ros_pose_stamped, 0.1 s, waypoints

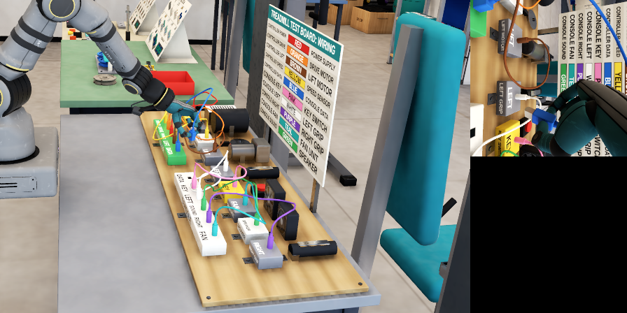R 533 50 952, 35 -49 -80, 86 51 7, 3, tips 16 27 91, 15 47 92, 6 38 53. Base. Camera 220 -1470 1542, 25 89 -38, 97 -24 7
pose: {position: {x: 0.5331, y: 0.0498, z: 0.9524}, orientation: {x: 0.480, y: 0.818, z: -0.129, w: 0.290}}
gripper: {position: 0.0029}
thumb: {thumb_x: 0.0162, thumb_y: 0.0267, thumb_z: 0.0909}
index: {index_x: 0.0154, index_y: 0.0468, index_z: 0.0920}
middle: {middle_x: 0.0055, middle_y: 0.0376, middle_z: 0.0526}
base: {forward: 0.0000, left: 0.0000, turn_left: 0.000}

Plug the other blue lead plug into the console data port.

pose: {position: {x: 0.4958, y: 0.0432, z: 0.9267}, orientation: {x: 0.620, y: 0.674, z: -0.233, w: 0.327}}
gripper: {position: 0.0000}
thumb: {thumb_x: 0.0187, thumb_y: 0.0487, thumb_z: 0.0768}
index: {index_x: 0.0204, index_y: 0.0270, index_z: 0.0761}
middle: {middle_x: 0.0055, middle_y: 0.0377, middle_z: 0.0535}
base: {forward: 0.0004, left: 0.0010, turn_left: 0.000}
